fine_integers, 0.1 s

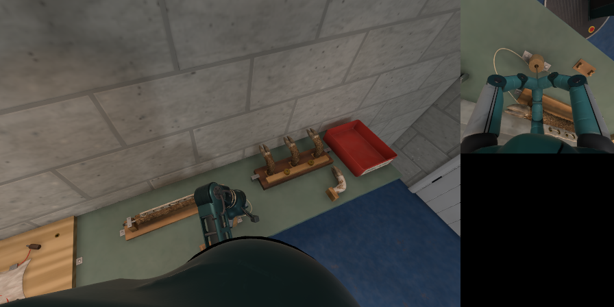R 366 98 89, 1 0 -100, -64 77 -1, 0, tips 0 -7 137, 7 4 137, -7 4 137. Base. Head 17 54. Camera 98 21 860, 56 17 -81, 30 -96 0
36636,9776,8938,-10614,29443,-29,0,0,-654,13722,687,397,13717,-684,395,13682,0,0,0,3001,9399

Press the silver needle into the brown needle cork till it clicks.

36531,9745,8233,-10638,29493,-23,1904,0,1336,11937,-1818,-1006,11028,1722,-1008,11094,-8,-1,-1,2995,9401
